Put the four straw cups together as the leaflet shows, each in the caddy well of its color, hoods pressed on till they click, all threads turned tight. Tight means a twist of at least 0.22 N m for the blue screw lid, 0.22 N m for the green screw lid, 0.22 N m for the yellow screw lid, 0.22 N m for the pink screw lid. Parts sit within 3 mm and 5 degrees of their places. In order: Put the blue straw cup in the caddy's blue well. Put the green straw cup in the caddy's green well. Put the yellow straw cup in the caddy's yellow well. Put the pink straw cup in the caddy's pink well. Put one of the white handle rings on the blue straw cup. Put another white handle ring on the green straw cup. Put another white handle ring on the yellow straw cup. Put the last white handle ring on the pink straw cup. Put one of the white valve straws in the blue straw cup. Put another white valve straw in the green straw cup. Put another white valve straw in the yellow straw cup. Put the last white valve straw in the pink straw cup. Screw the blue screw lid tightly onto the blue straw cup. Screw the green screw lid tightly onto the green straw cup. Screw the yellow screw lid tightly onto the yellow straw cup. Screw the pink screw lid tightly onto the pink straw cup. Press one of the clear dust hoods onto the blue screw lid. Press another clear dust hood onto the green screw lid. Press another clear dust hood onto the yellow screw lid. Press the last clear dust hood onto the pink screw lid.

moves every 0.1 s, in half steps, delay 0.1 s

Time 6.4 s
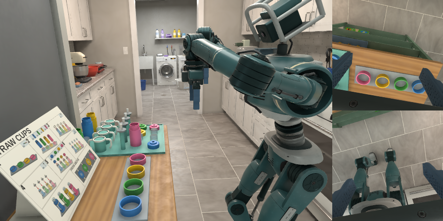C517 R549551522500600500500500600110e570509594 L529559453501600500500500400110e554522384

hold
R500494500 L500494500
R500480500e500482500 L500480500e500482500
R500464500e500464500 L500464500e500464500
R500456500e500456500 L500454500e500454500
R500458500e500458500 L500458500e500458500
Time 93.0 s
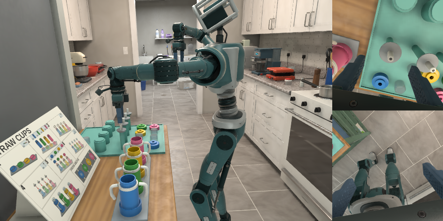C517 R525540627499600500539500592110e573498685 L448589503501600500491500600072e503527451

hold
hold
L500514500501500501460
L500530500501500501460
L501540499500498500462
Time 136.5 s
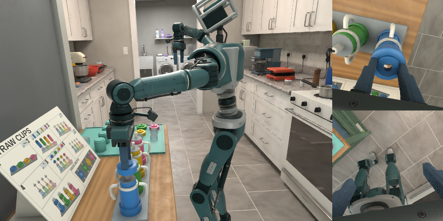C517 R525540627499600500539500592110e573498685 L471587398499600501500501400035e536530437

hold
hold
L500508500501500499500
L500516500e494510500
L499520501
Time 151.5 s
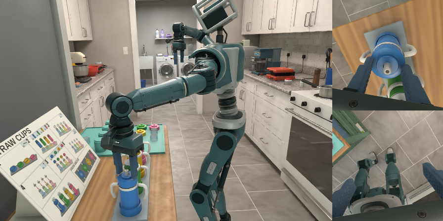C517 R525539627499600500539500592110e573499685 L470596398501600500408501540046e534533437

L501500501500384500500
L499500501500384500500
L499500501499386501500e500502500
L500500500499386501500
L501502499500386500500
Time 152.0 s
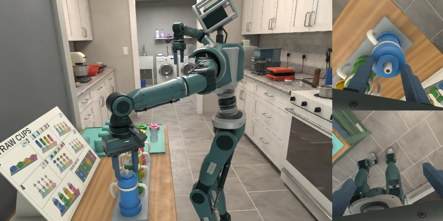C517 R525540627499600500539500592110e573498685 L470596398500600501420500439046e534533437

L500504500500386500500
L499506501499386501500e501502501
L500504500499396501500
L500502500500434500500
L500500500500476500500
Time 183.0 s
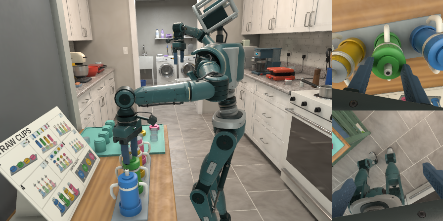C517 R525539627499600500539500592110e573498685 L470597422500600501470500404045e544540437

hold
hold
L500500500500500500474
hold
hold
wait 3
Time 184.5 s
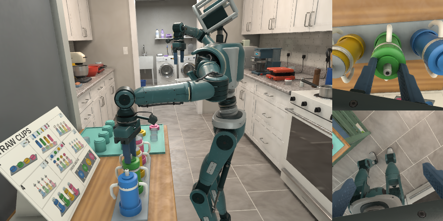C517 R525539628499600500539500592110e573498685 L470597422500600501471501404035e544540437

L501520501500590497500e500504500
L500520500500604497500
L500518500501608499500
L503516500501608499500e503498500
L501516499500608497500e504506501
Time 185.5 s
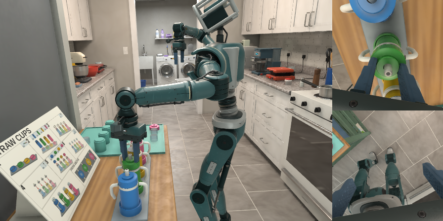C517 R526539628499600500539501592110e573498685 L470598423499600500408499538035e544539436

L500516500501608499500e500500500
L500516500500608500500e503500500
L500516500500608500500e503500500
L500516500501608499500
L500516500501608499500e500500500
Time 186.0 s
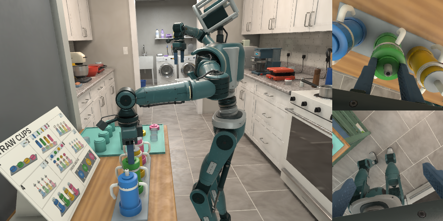C517 R526539628499600500539501592110e573498685 L470598423499600500480500598035e544539436

L500516500500608500500e503502500
L500516500499608499500e500502500
L500516500499608499500
L499518499501608499500
L500518497501608499500e497502500
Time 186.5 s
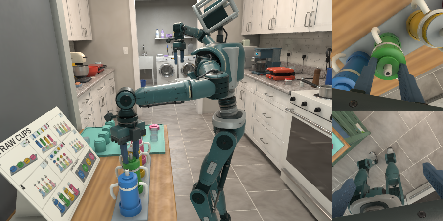C517 R526539628499600500539501592110e573498685 L470598423499600500570501571035e544538436

L500520500500608500500e500508500
L500520500500608500500e503500500
L500520500500608500500e503498500
L500520500500606500500e500504500
L500522500501602499500e497502500
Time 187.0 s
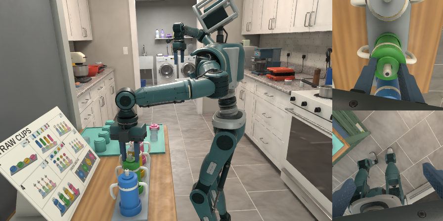C517 R526540628499600500539501592110e573498685 L470598422499600501596501471035e544538436

L500522500501578499500
L500520500501550499500
L500520500501528499500
hold
hold
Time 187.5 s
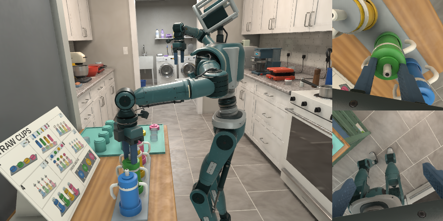C517 R526540628499600500539501592110e573498685 L470598422499600501564501423035e544537436

L501510501
L501502501500498500500
L500500500501486499500
L500500500500476500500
L500500500500472500500
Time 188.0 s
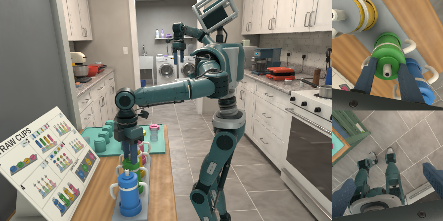C517 R525539627499600500539500592110e573498685 L470598422500600501567501425035e544537436

L500500500500472500500e504508501
L500500500500482500500
hold
hold
L500500500500500500519
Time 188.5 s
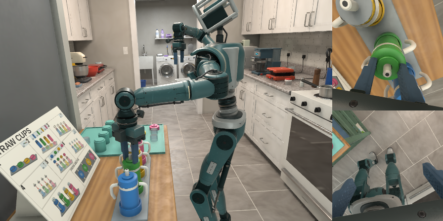C517 R525539627499600500539500592110e573498685 L470598422500600501579501439035e544538436

hold
hold
hold
hold
hold
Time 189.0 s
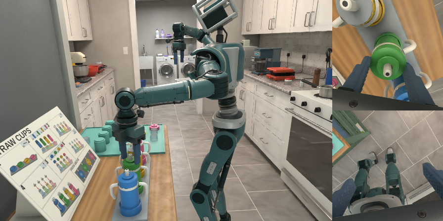C517 R525539627499600500539500592110e573498685 L470598422500600501579501439054e544538436

L500470503500498500500
L501440511500492500500
L498430541500472500500
L495438574499450501500
L495464598499434501500e500502500
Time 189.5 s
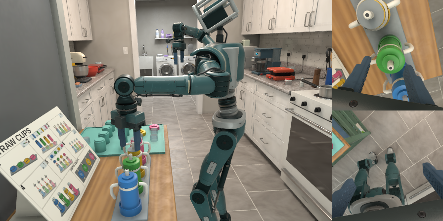C517 R525539627499600500539500592110e573498685 L470586428499600501587501451054e545537436

L495492609500426500500e494504500
L494512614501422501500e482506502
L493522615501424501500
L493528615501424501500
L494532614500424500500
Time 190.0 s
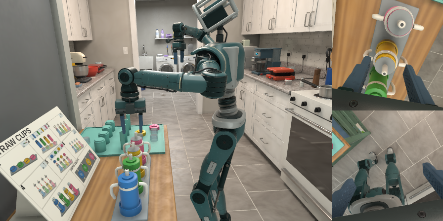C517 R525539627499600500539500592110e573497685 L469586458499600499599501516054e542537436

L494532614501424501500
L494532614501424501500e438494512
L494532611501424501500e430498518
L494532611501424501500
L493530612501422501500
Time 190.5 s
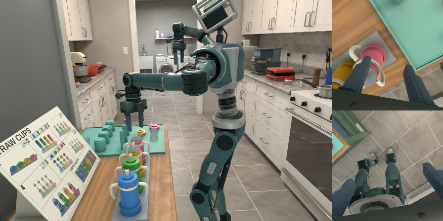C517 R525539627499600500539500592110e573498685 L468595488500600499565501576054e527535439

L494532614501424501500
L496532612501424501500
L496532612501424501500
L494532614503424503500e408496565
L494534611504426501500e416498575
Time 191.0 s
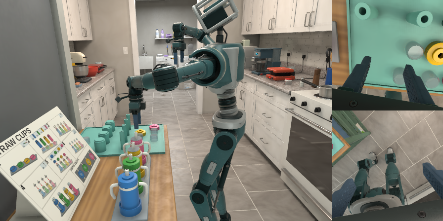C517 R525539627499600500539500592110e573498685 L467603515501600499508501600054e503534451

L494538611503424500500
L496542602501428501500
L497542584501444501500
L497538557501462501500
L499524528501480501500
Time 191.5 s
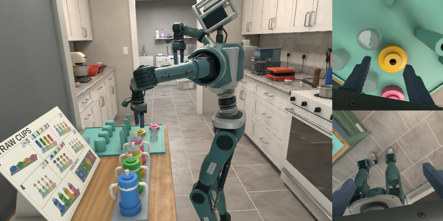C517 R525540628499600500539500592110e573498685 L466614543501600500445501583054e483536472

L500508508501492501500
L500500500
hold
hold
hold
L501508499
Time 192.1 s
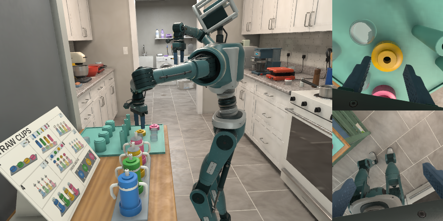C517 R525539627499600500539500592110e573498685 L466616546500600500439500579054e481538475

L501518499
L500526500
L499526499
L499520499
L500514500501500499500
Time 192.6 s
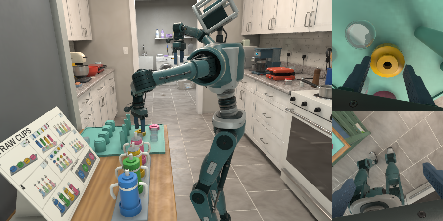C517 R525540627499600500539500592110e573498685 L466621545501600500439500579054e481540476

hold
hold
hold
L500500500500500500465
hold
hold
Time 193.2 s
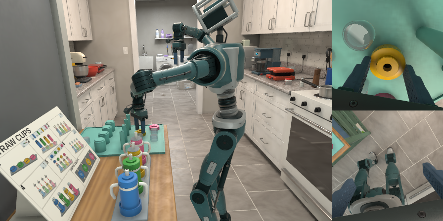C517 R525539627499600500539500592110e573498685 L466622546501600501439500580050e481541476

hold
hold
hold
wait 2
L500470497
L501436493500496500500e506468484
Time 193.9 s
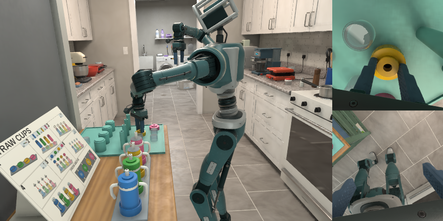C517 R525540627499600500539500592110e573498685 L466622545501600501439500580035e481541476

L500412476500486500500
L503404455499476499500
L504408433499466499500
L503422419500458500500
L504436406500450500500
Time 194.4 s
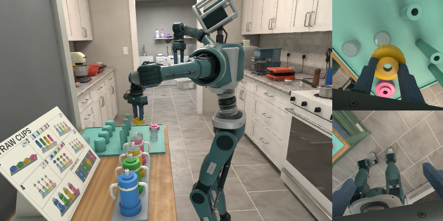C517 R525539627499600500539500592110e573498685 L466599534501600501425500566035e488532465

L506446398499446499500
L506458392499444499500
L506466389499442499500
L506468386500440500500
L504470388500440500500
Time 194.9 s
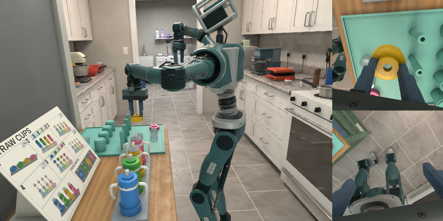C517 R525539627499600500539501592110e573498685 L467586507501600502402500521035e509532447

L504470388499440499500
L506472389499440499500e571516478
L506474389500440500500e567522483
L506476386500440500500
L507484385499440499500
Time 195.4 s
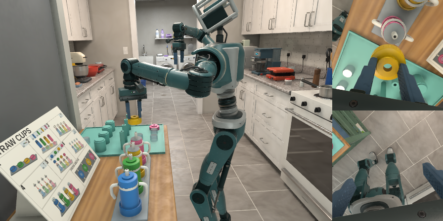C517 R525539627499600500539500592110e573498685 L468579477500600502406501465035e531536438

L507494388499442499500
L506516392497444500500e542510495
L504538404497448500500e535510497
L502556435500466500500e523508499
L501558466500484500500
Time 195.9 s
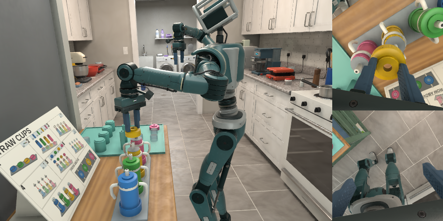C517 R525539627499600500539500592110e573498685 L470582449500600502435501424035e543539437

L499538489499494501500
hold
hold
L500500500
hold
L500508500
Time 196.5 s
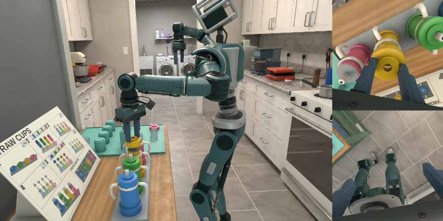C517 R525539627499600500539500592110e573498685 L470589446499600502439501421035e545539436

L500514500
L500518500
L500520500
L500520500
L500516500
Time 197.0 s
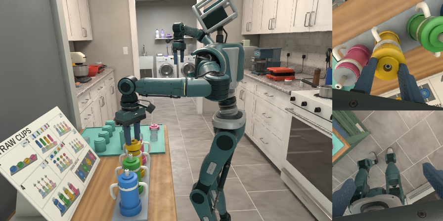C517 R525539627499600500539500592110e573498685 L470593446499600502439501421035e545539436

L500514500
L500510500
L500506500
hold
hold
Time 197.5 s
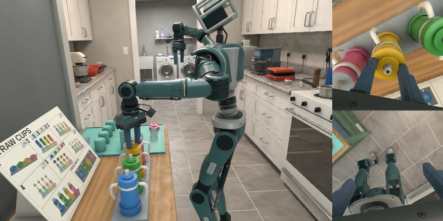C517 R525539627499600500539500592110e573498685 L470596446499600502439501421035e545539436

L500510500500514500500
L500518500500534500500e497502500
L501520499500566500500e496506502
L500520497500592497500e500502500
L500520497500604497500e497500500
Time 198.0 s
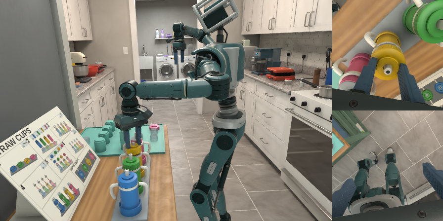C517 R526539628499600500539501592110e573498685 L470596447499600502416500446035e545540436

L501520499499608499500
L501520499500608500500
L501520499500608500500e500498500
L499520499501608499500e500502500
L499520499501608499500e500502500
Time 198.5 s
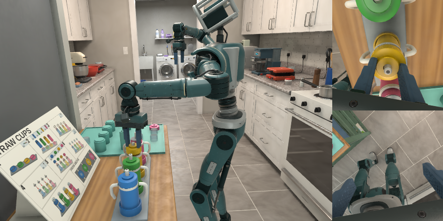C517 R526540628499600500539501592110e573498685 L470596447499600501408499540035e544538436

L500520500500608500500
L501520499500608500500
L501520499501608499500e500500500
L500520500501608499500e500502500
L500518500501608499500e500502500
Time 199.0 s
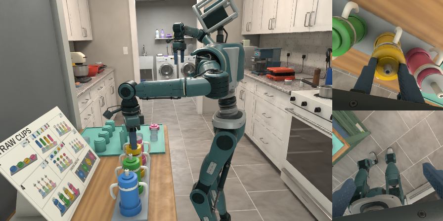C517 R526540628499600500539501592110e573498685 L470597447500600501483499598035e544538436

L500520500501608499500
L500520500500608500500e500498500
L500520500500608500500
L500520500500610500500e500498500
L501520499500610500500e500500500
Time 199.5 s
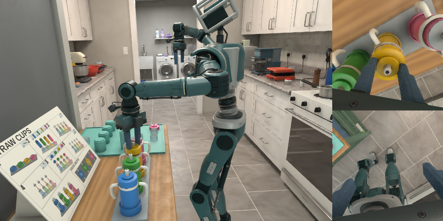C517 R526539628499600500539501592110e573498685 L470597447499600501572500569035e544537436

L501520499500610500500e500500500
L499520499499608499500e500500500
L499520499499608499500e500500500
L501520499500608500500e503498500
L501520499500608500500e503498500
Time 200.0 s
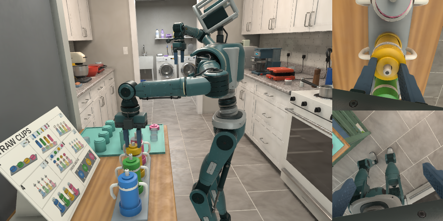C517 R526539628499600500539501592110e573498685 L470597447500600501597501477035e544537436

L500520500500608500500
L500520500500608500500e500500500
L500518500500604500500e500502500
L501508499501578499500e503500500
L501500499501550499500e503498500
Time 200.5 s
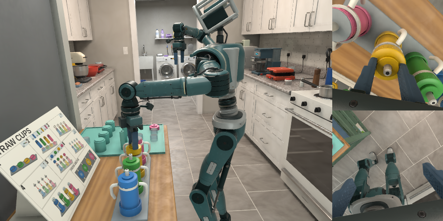C517 R526540628499600500539501592110e573498685 L470597447499600501538501408035e544537436

L500498500500526500500
L500498500
hold
hold
L500500500500500500511
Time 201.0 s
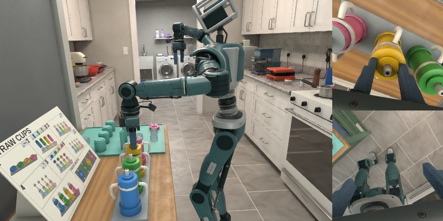C517 R525539627499600500539500592110e573498685 L470597446499600501523501403035e545536436

hold
hold
hold
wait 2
L500496500500454500500
L500494500500408500500e503504500
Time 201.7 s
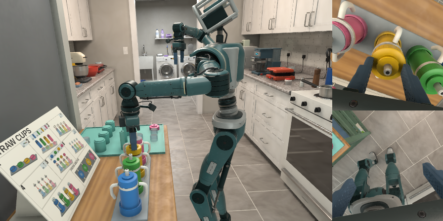C517 R525539627499600500539500592110e573498685 L470597446499600501526501404046e545536436

L500496500500390500500
L500498500500386500500e503504500
L499500499499386501500
L499500499500386503500e503502500
L500500500500386503500
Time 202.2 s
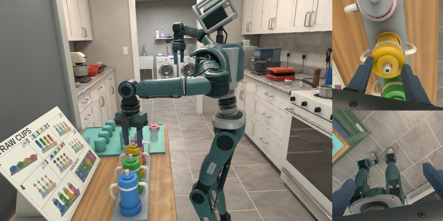C517 R525539627499600500539500592110e573498685 L470596446499600500596501473046e545537436

L501500499499386501500e499508501
L500500500500386500500
L500500500501386501500
L503502500500386500500e500506500
L500500500499384501500
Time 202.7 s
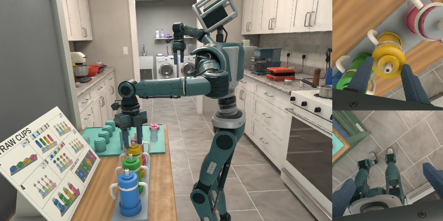C517 R525540627500600500539500592110e573497685 L470596446500600499571501570046e544537436

L500500500499384501500
L500500500499386501500e497500500
L500500500500386503500
L499500501500386503500e500504500
L501500501500386500500
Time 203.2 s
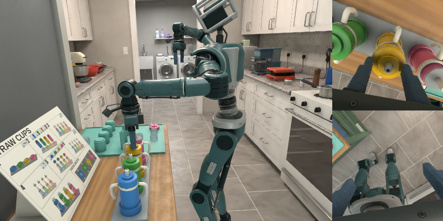C517 R525539627499600500539500592110e573498685 L470596446500600499474501597046e544538436

L500500500500384500500e497504500
L500498500499386501500
L500500500500386503500e501510501
L500500500501386501500
L500502500500384500500
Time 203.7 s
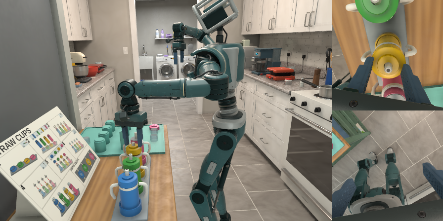C517 R525539627499600500539500592110e573498685 L470595446501600500406501535046e544539436

L500504500500386500500e503504500
L499502501499386501500
L500504500499386501500e503504500
L500504500500396500500
L500502500501436501500
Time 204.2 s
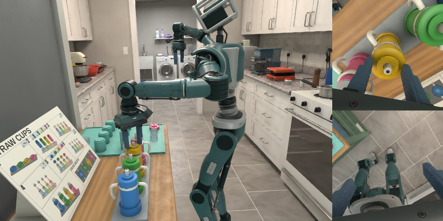C517 R525540627499600500539500592110e573498685 L470596446500600501430501428046e544539436

L500500500500476500500
L500500500500496500500
hold
L500500500500500500473
hold
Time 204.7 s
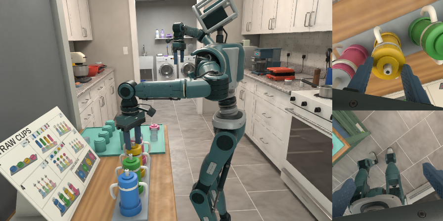C517 R525539627499600500539500592110e573498685 L470596446500600501446501416046e544539436

hold
hold
hold
hold
L500510500500516500500e501508501
L500518500500534500500
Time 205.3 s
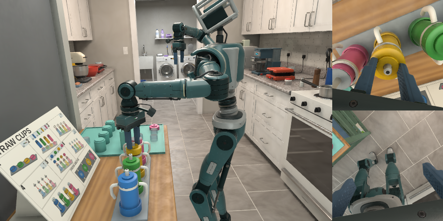C517 R525539627499600500539500592110e573498685 L470596446500600501445501417034e544539436

L501520499500566500500
L501520499499594499500e500502500
L501520499499606499500e500504500
L501518499500610497500e500500500
L501518499500610497500e500498500
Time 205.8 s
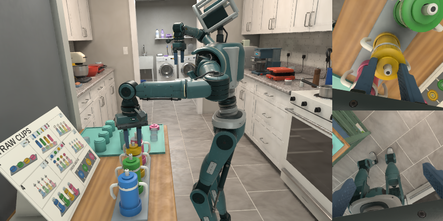C517 R526540628499600500539501592110e573498685 L470597446499600500403499475035e545540436

L500518500500610497500e500498500
L500518500500610497500e501494499
L501518499501612499500e501494499
L501518499501612499500e503500500
L500518500500610500500e503498500
